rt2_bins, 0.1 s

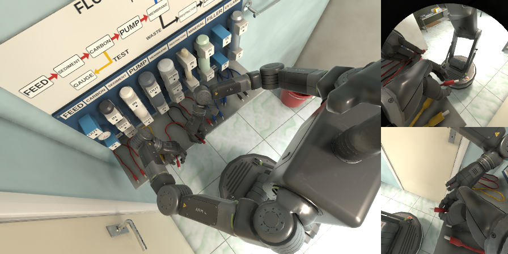R 382 71 39, -43 10 -90, 23 97 0, 7, tips 15 35 124, 24 56 126, 6 57 126, -11 43 56, -22 42 51. L 413 219 5, -34 25 -91, 58 82 0, 24, tips 15 -27 125, 24 -66 125, 6 -66 125, -10 -40 66, -22 -39 59. Base. Camera 151 279 972, 31 -23 -92, -79 -61 -11

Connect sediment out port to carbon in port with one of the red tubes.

0 128 128 128 128 128 128 255 128 128 128 128 128 128 128 128 128 128 128 128 128 128 128 128 128 128 128 128 128 214 128 126 128 128 130 128 128 130 128 128 128 128 128 128 128 128 128 128
